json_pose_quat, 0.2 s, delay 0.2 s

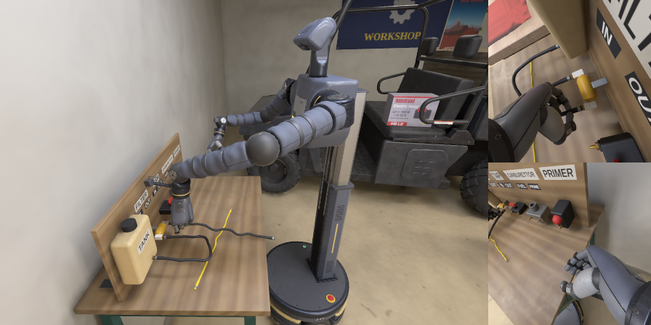R 462 -227 108, -36 68 -65, 91 8 -42, 21, tips 15 29 124, 21 65 125, 4 65 125, -12 65 122, -27 68 110. L 647 239 63, 12 -48 -87, 1 -88 48, 0, tips 17 -38 107, 18 -56 109, 7 -45 62, -10 -43 56, -23 -42 51. Base. Camera 492 964 655, -12 -89 -44, -99 15 -2
{"right": {"position": [0.462, -0.227, 0.108], "rotation": [0.407, -0.671, -0.611, -0.106], "gripper": 0.021, "thumb": [0.015, 0.029, 0.124], "index": [0.021, 0.065, 0.125], "middle": [0.004, 0.065, 0.125], "ring": [-0.012, 0.065, 0.122], "little": [-0.027, 0.068, 0.110]}, "left": {"position": [0.647, 0.239, 0.063], "rotation": [0.248, 0.967, 0.021, 0.056], "gripper": 0.000, "thumb": [0.017, -0.038, 0.107], "index": [0.018, -0.056, 0.109], "middle": [0.007, -0.045, 0.062], "ring": [-0.010, -0.043, 0.056], "little": [-0.023, -0.042, 0.051]}, "base": [0.000, 0.000, 0.000]}

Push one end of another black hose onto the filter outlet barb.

{"right": {"position": [0.465, -0.227, 0.106], "rotation": [0.409, -0.671, -0.610, -0.105], "thumb": [0.015, 0.029, 0.125], "index": [0.021, 0.065, 0.126], "middle": [0.004, 0.064, 0.125], "ring": [-0.012, 0.066, 0.122], "little": [-0.027, 0.067, 0.110]}, "left": {"position": [0.645, 0.240, 0.063], "rotation": [0.251, 0.966, 0.022, 0.055], "thumb": [0.022, -0.064, 0.086], "index": [0.026, -0.028, 0.086], "little": [-0.022, -0.042, 0.051]}, "base": [0.000, 0.000, -0.001]}
